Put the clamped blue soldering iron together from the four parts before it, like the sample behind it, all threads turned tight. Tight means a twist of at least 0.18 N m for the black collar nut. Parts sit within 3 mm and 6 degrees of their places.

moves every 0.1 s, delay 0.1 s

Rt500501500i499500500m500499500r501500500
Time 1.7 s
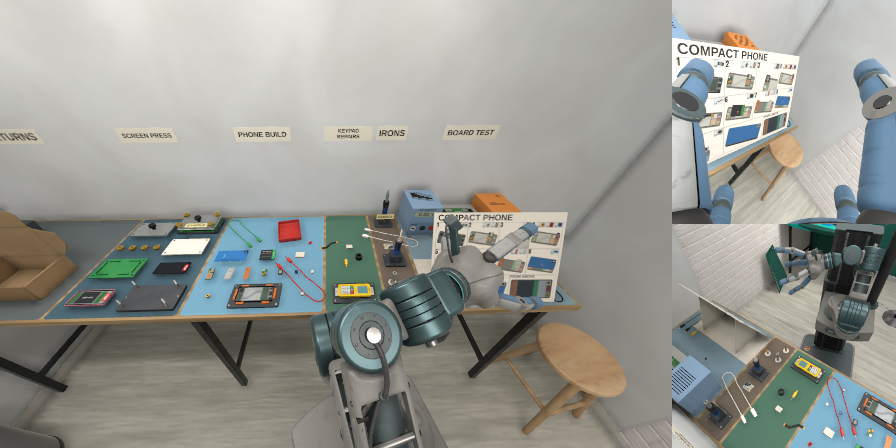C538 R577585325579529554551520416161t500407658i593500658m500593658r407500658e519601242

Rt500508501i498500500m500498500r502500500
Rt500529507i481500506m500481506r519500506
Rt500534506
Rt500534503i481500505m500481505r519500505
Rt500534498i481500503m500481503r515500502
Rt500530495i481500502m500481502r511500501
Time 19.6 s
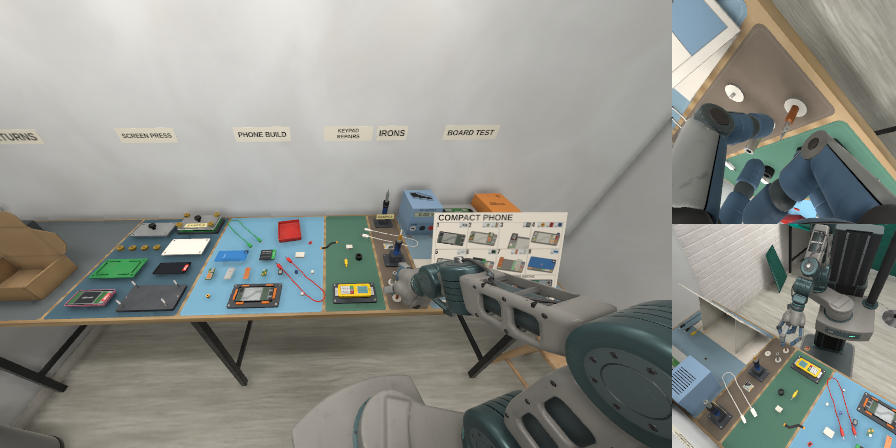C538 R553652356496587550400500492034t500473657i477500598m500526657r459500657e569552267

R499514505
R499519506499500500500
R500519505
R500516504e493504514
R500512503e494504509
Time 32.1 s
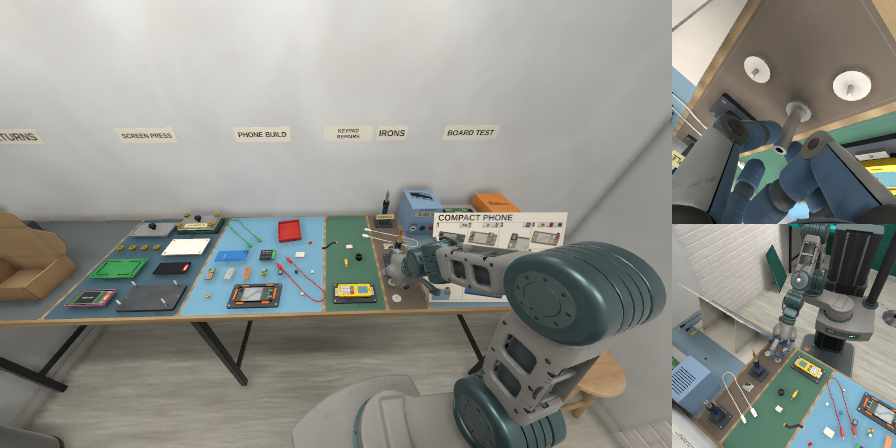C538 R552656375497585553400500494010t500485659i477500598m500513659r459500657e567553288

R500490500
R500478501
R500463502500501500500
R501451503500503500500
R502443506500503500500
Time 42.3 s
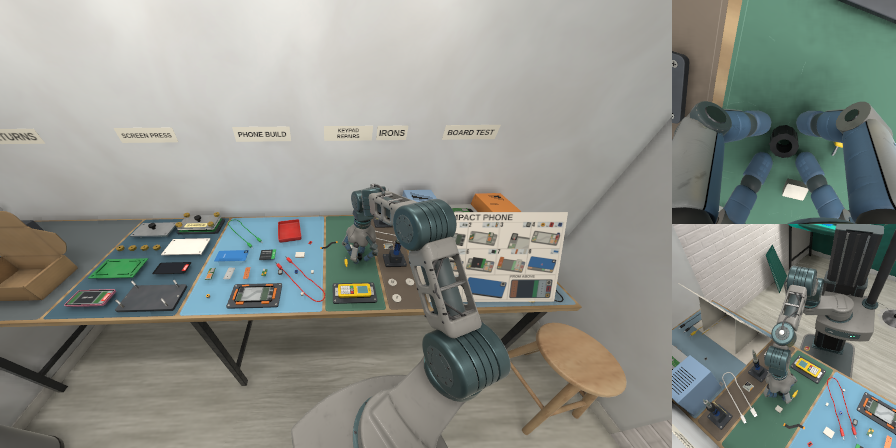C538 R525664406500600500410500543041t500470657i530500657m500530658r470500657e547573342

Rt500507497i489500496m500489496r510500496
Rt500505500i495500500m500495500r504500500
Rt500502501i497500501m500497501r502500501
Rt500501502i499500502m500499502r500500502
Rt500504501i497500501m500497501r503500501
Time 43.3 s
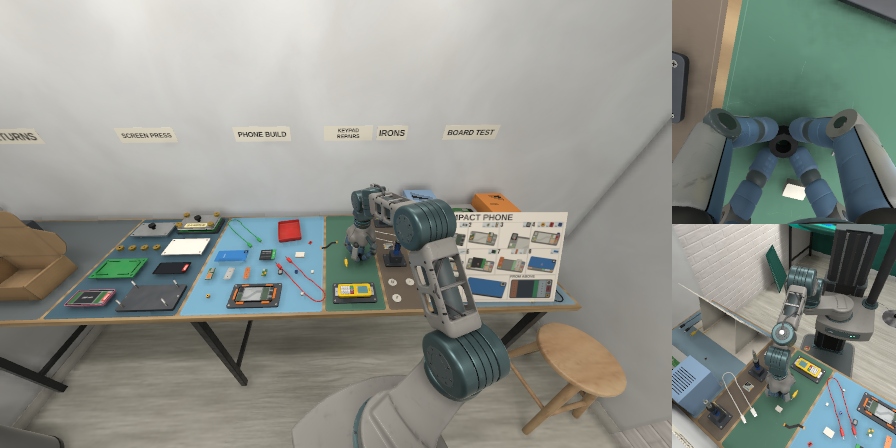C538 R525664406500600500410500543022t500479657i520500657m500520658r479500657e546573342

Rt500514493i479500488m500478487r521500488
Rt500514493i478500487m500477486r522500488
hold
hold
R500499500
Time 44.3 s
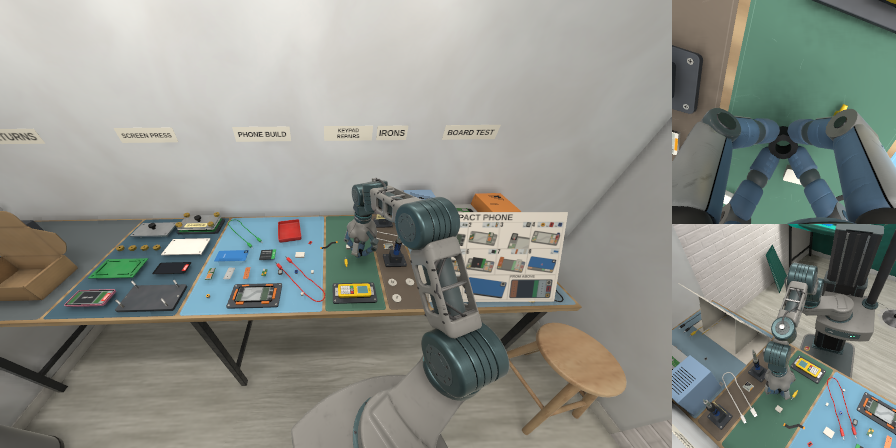C538 R525656406500600501410500543019t500481656i518500656m500519657r480500656e547571340

R511444497504496500500e509487482
R517445496507496500500
R522447495509495500500
R529451494510494500500
R537457493509495499500
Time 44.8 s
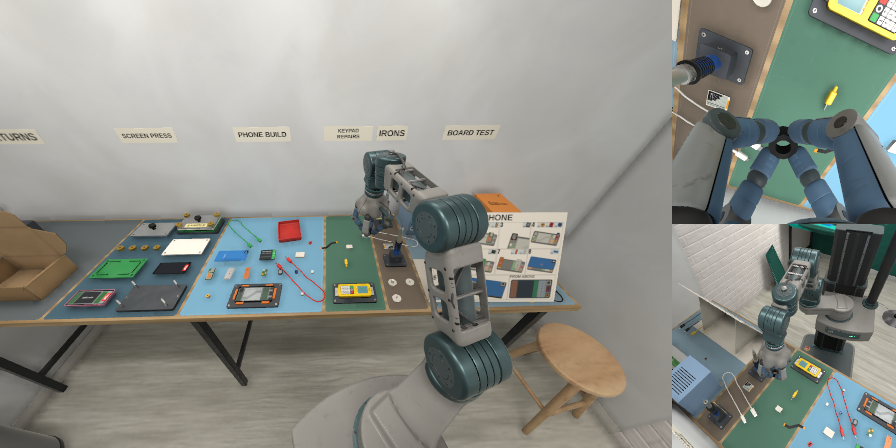C538 R532627405499599510407495536019t500481656i518500656m500519657r480500656e552562329

R545467493507495499500
R548479494505495499500
R543493495502496499500
R534503497499496499500
R519513501491497499500
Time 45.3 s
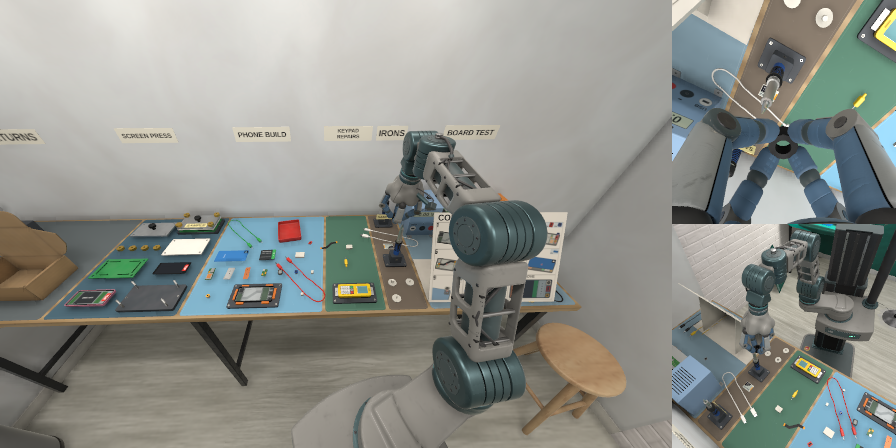C538 R554612401499598522404493526019t500481656i518500656m500519657r480500656e562557316

R508518504485498499500
R501520505485499499500
R500517503489500499500
R500509501494500499500
hold
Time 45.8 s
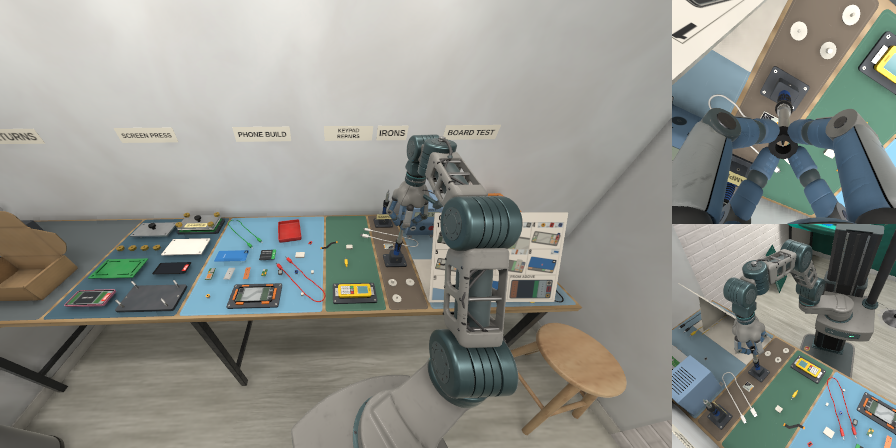C538 R560620402500600502403499524019t500481656i518500656m500519657r480500656e563562329

hold
hold
R500501500
R500502500
R500503499
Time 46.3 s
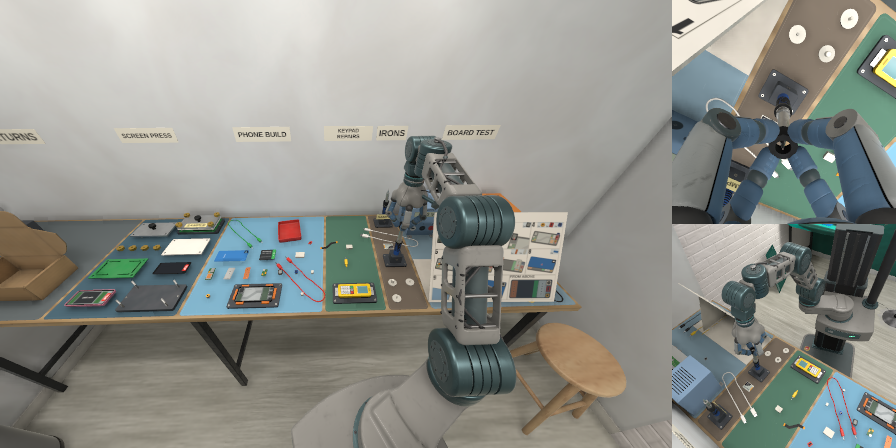C538 R560621402500600500403500523019t500481656i518500656m500519657r480500656e562563330

R500505500
R500506500
R500506500
R500505500
R500505500
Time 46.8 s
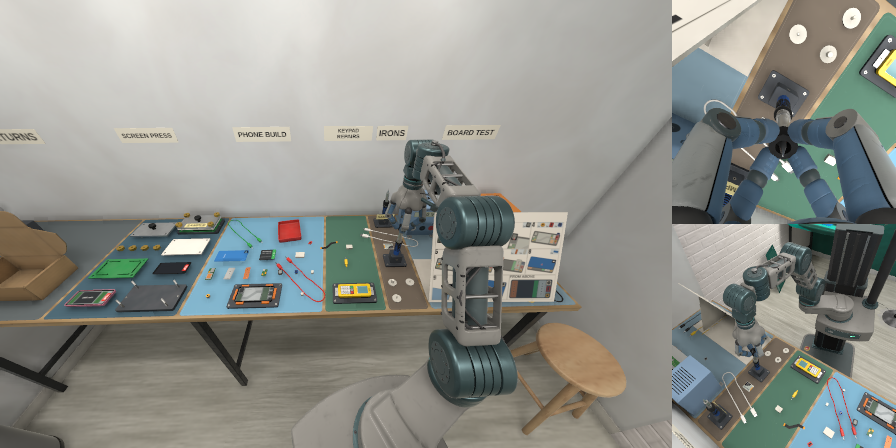C538 R560624402500600500403500523019t500481656i518500656m500519657r480500656e562563330

R500505500
R500505500
R500505500
R500506500
R500505500
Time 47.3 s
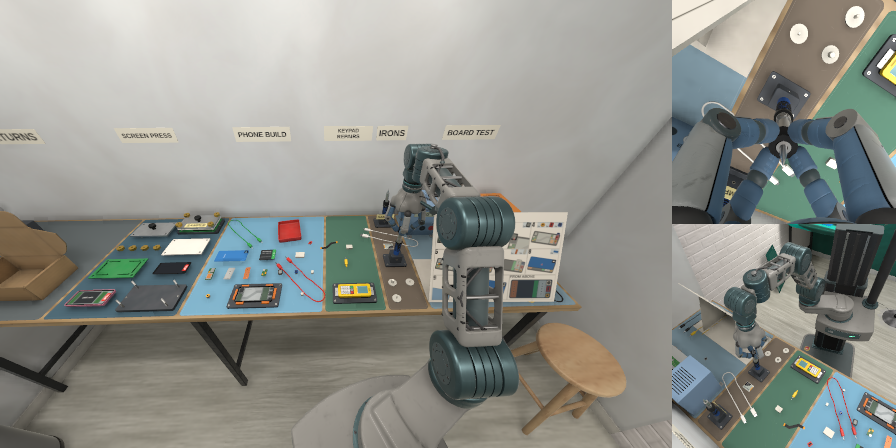C538 R560627402500600500403500523019t500481656i518500656m500519657r480500656e563563330

R500505500
R500505500e502504500
R500505500
R500505500
R500506500
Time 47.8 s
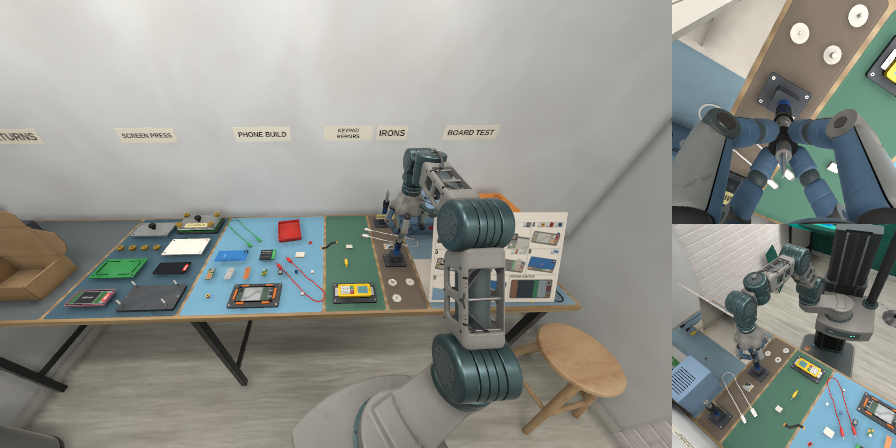C538 R560630402500600500403500523019t500481656i518500656m500519657r480500656e563564330

R500506500
R500505500
R500505500
R500505500
R500505500
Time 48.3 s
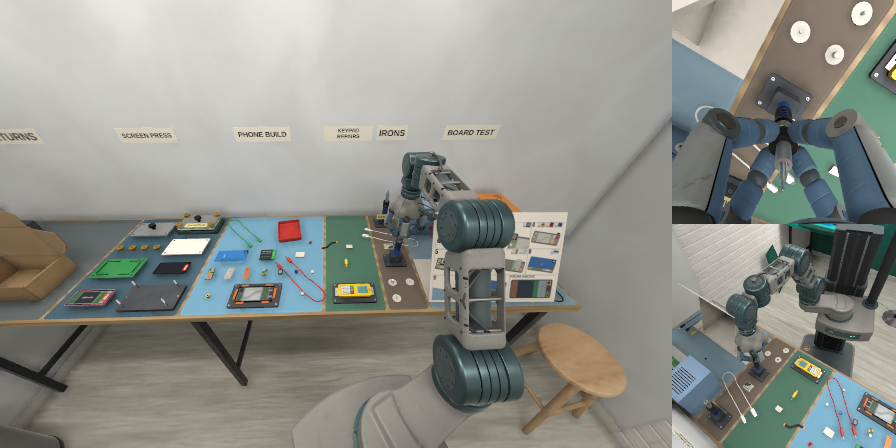C538 R560633402500600500403500523019t500481656i518500656m500519657r480500656e563565330

R499505500
R500505500
R500505500
R500506500
hold
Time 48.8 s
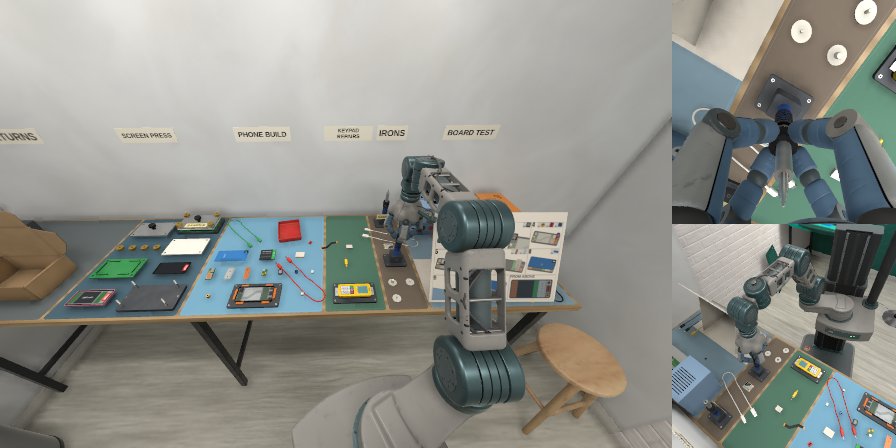C538 R560635402500600500403500523019t500481656i518500656m500519657r480500656e563565330

hold
R500501500
hold
R500501500500502500500
R500501500500517500500
R500501500500537500500
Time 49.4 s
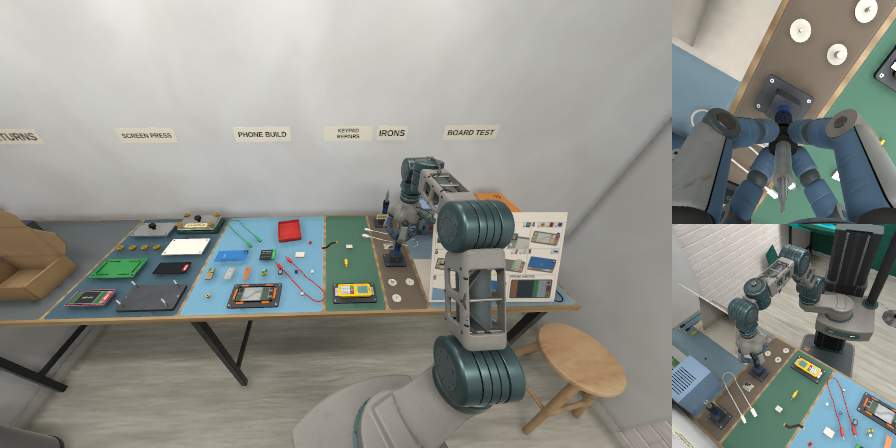C538 R560636402500600500404500527019t500481656i518500656m500519656r480500656e563565330

R500501500500549500500
R500501500500552500500
R500501500500553500500e501502499
R500501500500553500500
R500501499500552501500
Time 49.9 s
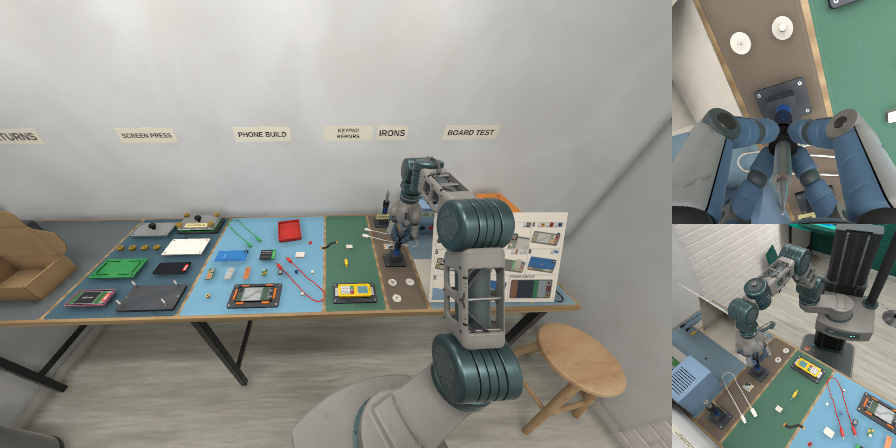C538 R560636402500600501461500592019t500481656i518500656m500519656r480500656e563564330

R500501499499552501500
R500501499499552500500
R500501499499552500500t500513494m500476486r522500487
R500501499500552500500
R500501499500552500500
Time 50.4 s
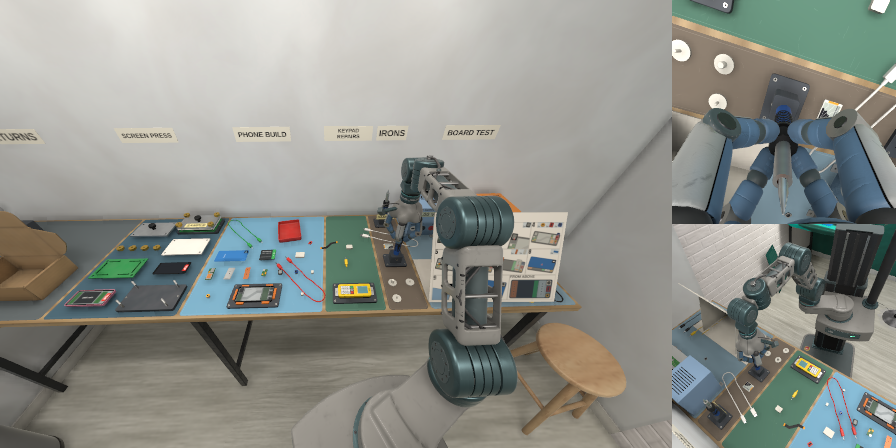C538 R560636402500600500553500585019t500481656i518500656m500519656r480500656e563563330

R500501499500553500500
R500501499500553500500e500500500
R500501499499552500500
R500501499499552500500
R499501499500552500500
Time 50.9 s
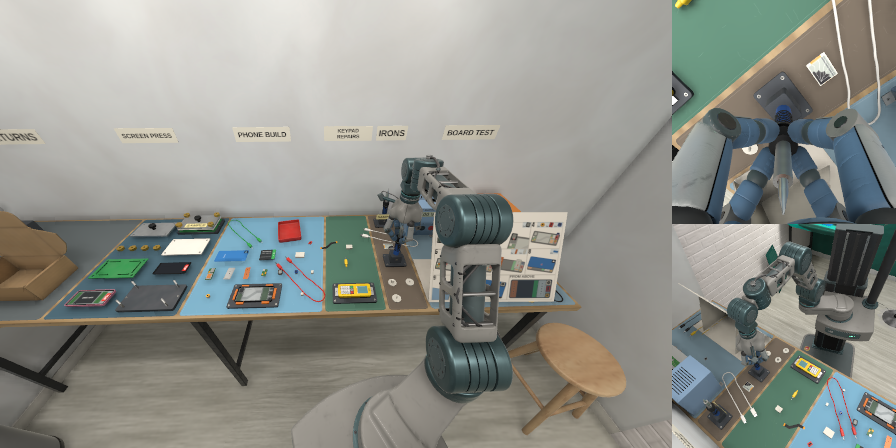C538 R560636402500600500600500505019t500480656i519500656m500519656r480500656e562562331

R499501499500552500500
R499501499500552500500
R499501499500552500500e499499500
R499501499500552500500
R499501499500551500500
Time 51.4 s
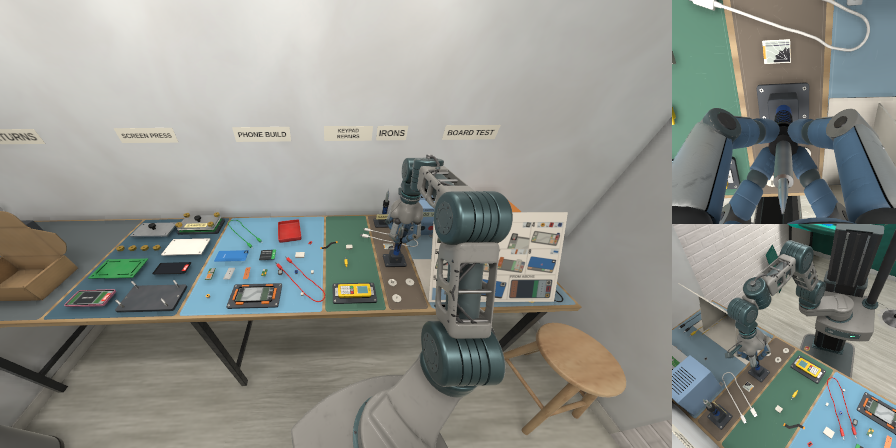C538 R560636402500600500562500421019t500480656i519500656m500519656r480500656e561561331

R499501499500535500500
R499501500500514500500
R499501500499503500500
hold
hold
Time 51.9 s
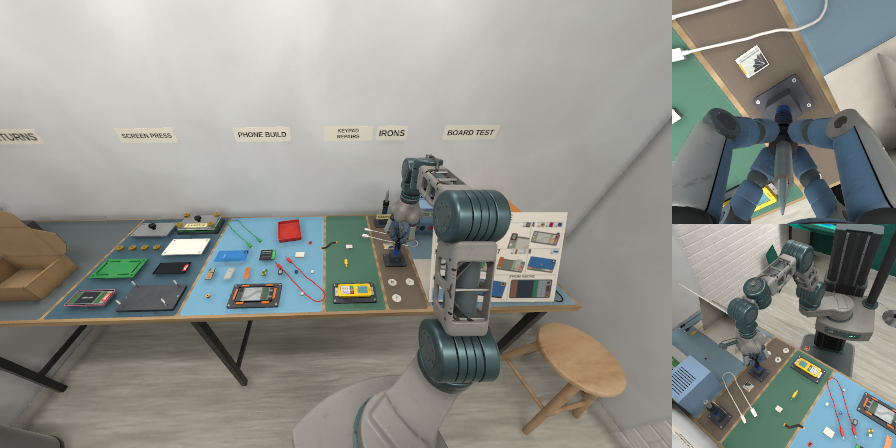C538 R560636402500600500525500403019t500480656i519500656m500519656r480500656e560560331

R500500500
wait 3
Rt500512494m500478487r520500489
R499501500t500506498i489500495m500489495r510500496
Rt500499500i501500500m500501500r499500500
R499501500500498500500t500498500i502500500m500502500r498500500
R499502500500494500500t500496500i504500500m500504500r496500500
R499502499500476500500t500489500i511500500m500511500r489500500
R500500499500456500500t500489500i513500500m500513500
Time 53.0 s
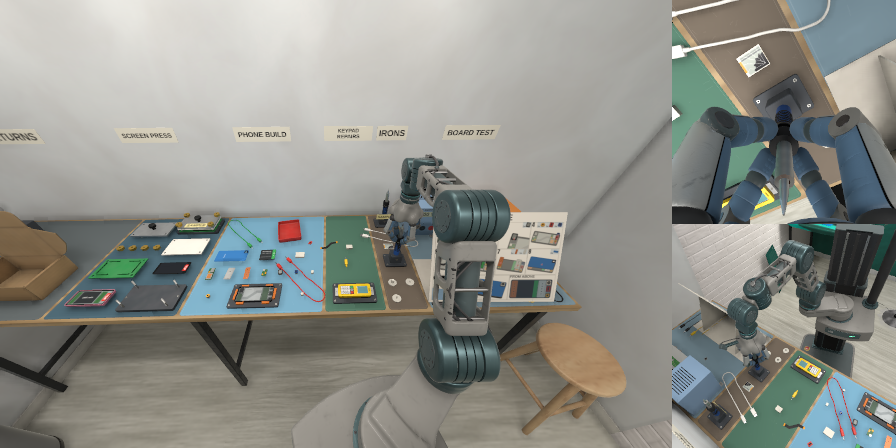C538 R560637402500600500529500404025t500478657i522500657m500522657r478500656e560560331

R500499500500446500500t500492501i510500501m500509501r492500501
R500500500500444500500i504500501
R500501500500444501500e505504500
R500500500500444501500
R501500500500444500500
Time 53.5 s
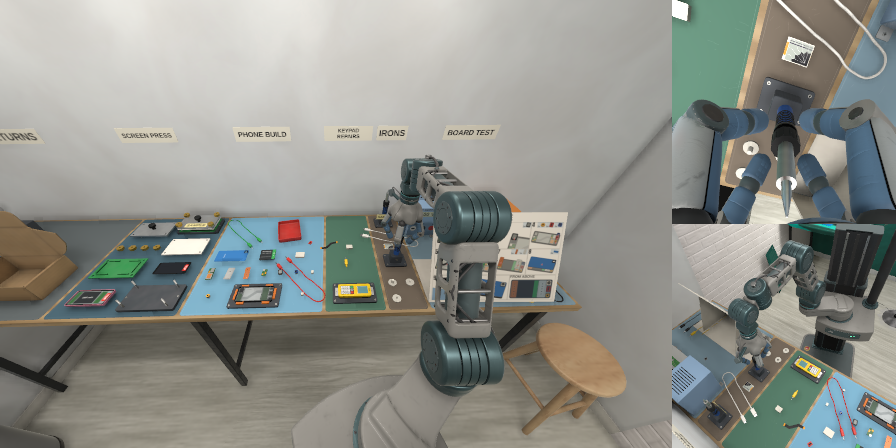C538 R560637402500600500594500467047t500467658i533500658m500533658r468500657e561561330

R499500501500444500500
R499500500500444500500
R501500500500444500500
R501500500500444500500e504505499
R500500500500444500500
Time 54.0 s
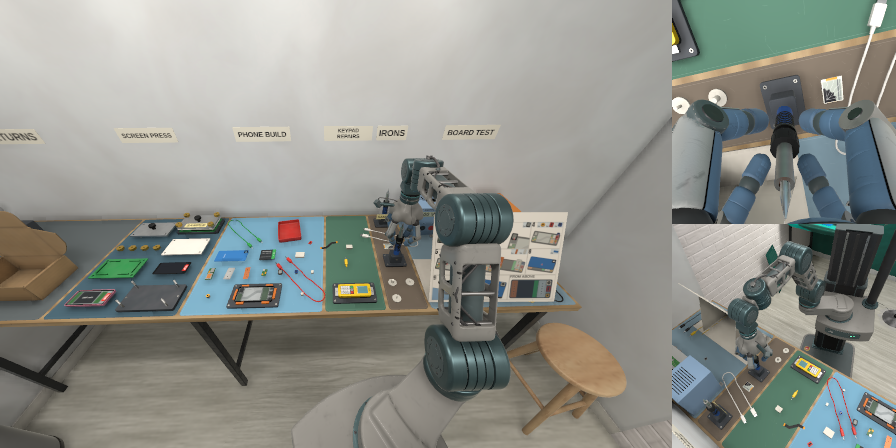C538 R560637402500600500576500565047t500467658i533500658m500533658r468500657e562562331

R500500499500444500500
R499500500500444500500
R500500500500444500500
R501500500500444500500
R500500500500444500500e502505500
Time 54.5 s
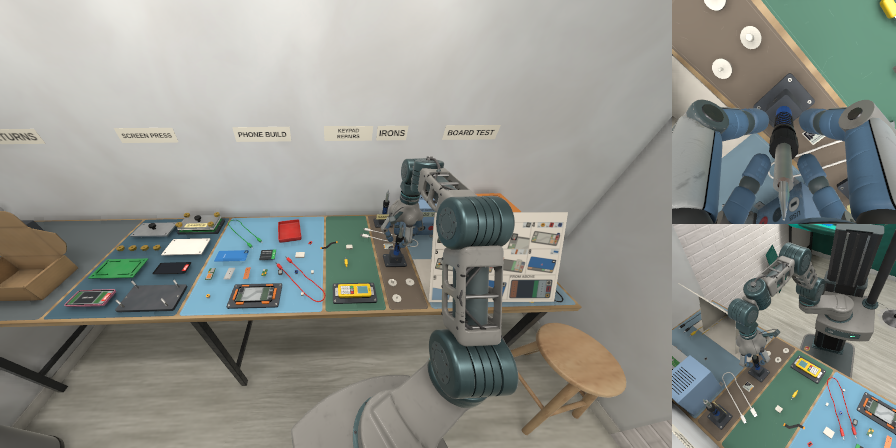C538 R560637402500600500483500598047t500467658i533500658m500533658r468500657e563563330

R499500500500444500500
R500500500500444500500
R499500500500448500500
R500500500500467500500
R500500500
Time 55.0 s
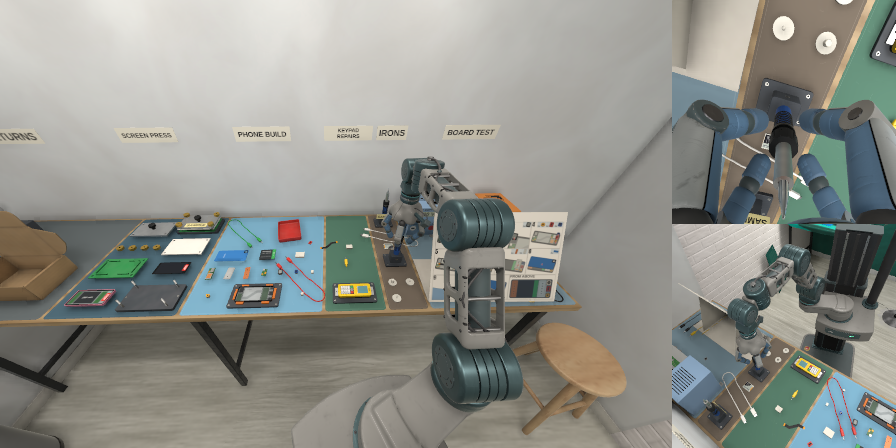C538 R560637402500600500407500537047t500467658i533500658m500533658r468500657e563565330

hold
hold
Rt500513500i487500500m500488500r511500500
hold
R500500500500501500500t500512500i488500500m500488500r512500500
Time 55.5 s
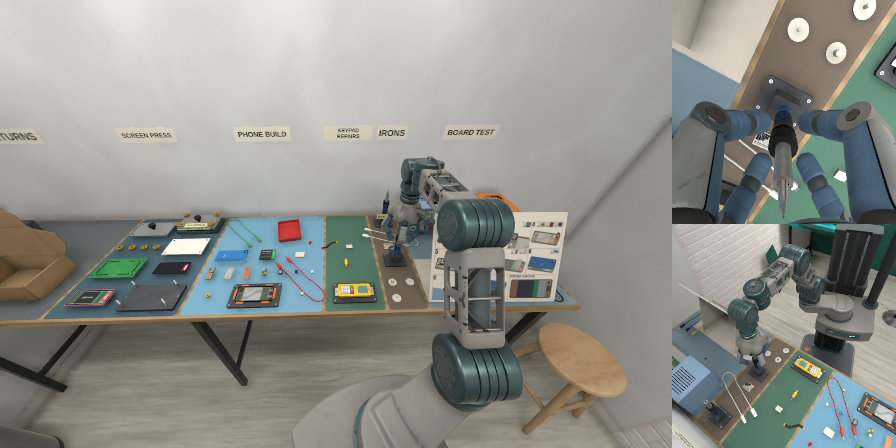C538 R560637402500600500404500527036t500473658i528500658m500528658r472500658e563565330

R500500500500506500500t500508497i488500495m500488495r512500496
R500500500500525500500t500515492i478500488m500478488r521500489
R500500500500544500500t500515491i478500487m500478487r522500487
R500499500500554500500t500512493i481500489m500481489r519500489e500499500
R500499500500556500500t500514492i478500487m500478487r522500487
